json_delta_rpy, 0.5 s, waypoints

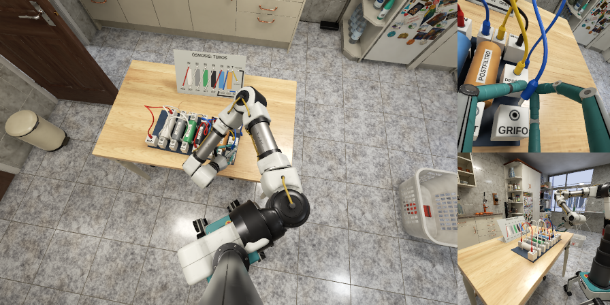R 410 -236 110, 43 -71 -55, -85 -52 1, 9, tips 0 -17 199, 6 5 197, -5 4 197. Base. Camera 46 -30 1122, 32 -16 -93, -44 -90 0

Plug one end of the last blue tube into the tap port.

{"arm": {"position": {"x": 0.1, "y": -0.6, "z": 0.1}, "rotation": {"roll": -0.2, "pitch": -0.4, "yaw": 0.0}, "grip": 0.00, "thumb": {"thumb_x": 0.0, "thumb_y": 20.3, "thumb_z": -6.9}, "index": {"index_x": -3.0, "index_y": -14.0, "index_z": -4.0}, "middle": {"middle_x": -1.7, "middle_y": -12.6, "middle_z": -1.6}}, "base": {"forward": -0.1, "left": 0.1, "turn_left": 0.0}}
